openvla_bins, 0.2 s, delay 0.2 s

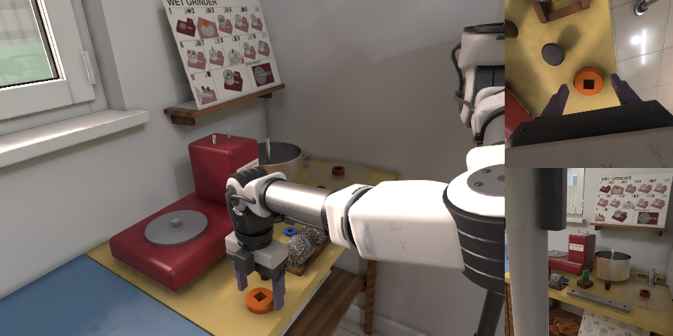R 15 241 652, 8 92 38, 77 18 -61, 78. Base. Camera 498, -8 -92 -38

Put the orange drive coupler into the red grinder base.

128 128 128 128 128 128 181 128 128 128
